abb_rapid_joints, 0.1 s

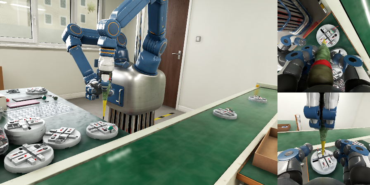R joints 0 82 21 105 -52 -54 62, 443 234 143, 38 92 -7, 92 -38 1, 48, tips 0 -36 116, 15 34 117, -15 34 117. L joints 18 31 6 103 149 -44 61, 469 294 195, 2 -2 -100, 61 80 -1, 17, tips 0 23 114, 17 -21 117, -16 -11 116. Torso joints 191. Camera 929 907 360, -71 -66 -24, -69 72 8
T_ROB_R: MoveAbsJ [0.3,82.0,21.1,105.2,-51.9,-53.6,61.7], vmax, fine, tool0;
T_ROB_R: g_MoveTo 47.9;
T_ROB_R: Set_thumb [0.0,-36.4,115.5];
T_ROB_R: Set_index [14.9,34.0,117.2];
T_ROB_R: Set_middle [-15.1,34.2,117.4];
T_ROB_L: MoveAbsJ [17.9,31.0,5.9,103.4,149.4,-44.4,61.4], vmax, fine, tool0;
T_ROB_L: g_MoveTo 16.5;
T_ROB_L: Set_thumb [0.0,23.0,114.2];
T_ROB_L: Set_index [17.1,-21.1,116.6];
T_ROB_L: Set_middle [-16.3,-11.2,115.6];
Set_torso [191.3];

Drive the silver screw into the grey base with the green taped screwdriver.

T_ROB_R: MoveAbsJ [3.2,83.6,20.4,109.1,-51.5,-60.0,57.6], vmax, fine, tool0;
T_ROB_R: g_MoveTo 48.2;
T_ROB_R: Set_thumb [0.0,-36.7,115.5];
T_ROB_R: Set_index [15.7,34.2,117.2];
T_ROB_R: Set_middle [-15.2,33.7,117.4];
T_ROB_L: MoveAbsJ [17.2,31.8,5.3,103.2,148.7,-44.9,62.3], vmax, fine, tool0;
T_ROB_L: g_MoveTo 1.4;
T_ROB_L: Set_thumb [0.0,10.8,108.0];
T_ROB_L: Set_index [7.1,-4.1,105.6];
T_ROB_L: Set_middle [-6.8,-8.7,113.6];
